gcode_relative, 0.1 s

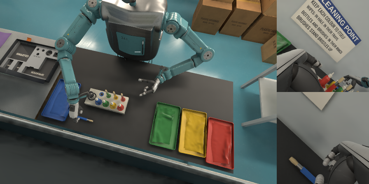R 686 -203 58, 4 3 -100, 100 4 4, 14, tips 17 26 107, 17 67 108, 6 43 74. L 413 142 129, 32 -95 0, -95 -32 0, 69, tips 16 12 123, 15 -101 125, 6 -44 74. Base. Camera 803 212 1003, -38 -8 -92, -25 97 2

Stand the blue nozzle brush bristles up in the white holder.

T1 G91 G1 X2.0 Y2.9 Z-6.2 A-0.2 B0.5 C-0.8 S13.8
T2 G91 G1 X0.0 Y0.0 Z0.0 A0.0 B0.0 C0.0 S69.8
